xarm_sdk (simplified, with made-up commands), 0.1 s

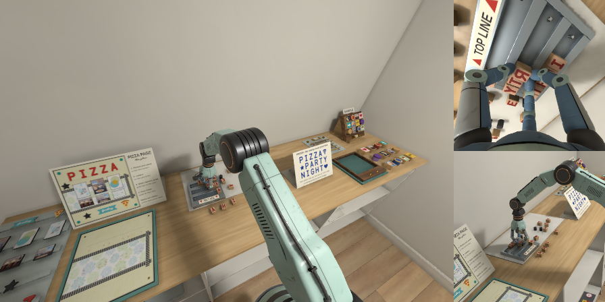R 618 62 54, 4 8 -100, 100 -2 4, 19, tips 0 -35 146, 8 5 146, -8 5 146. Base. Camera 49 177 736, 73 -30 -62, -38 -93 0
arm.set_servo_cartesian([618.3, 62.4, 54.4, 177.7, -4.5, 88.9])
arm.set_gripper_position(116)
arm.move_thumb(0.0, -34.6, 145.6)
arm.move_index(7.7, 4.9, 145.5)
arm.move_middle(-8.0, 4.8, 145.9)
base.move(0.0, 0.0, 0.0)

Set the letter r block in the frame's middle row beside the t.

arm.set_servo_cartesian([617.9, 61.5, 50.4, 177.6, -4.5, 88.9])
arm.set_gripper_position(28)
arm.move_thumb(0.0, -26.0, 143.5)
arm.move_index(6.4, -0.3, 144.2)
arm.move_middle(-6.5, -0.7, 144.4)
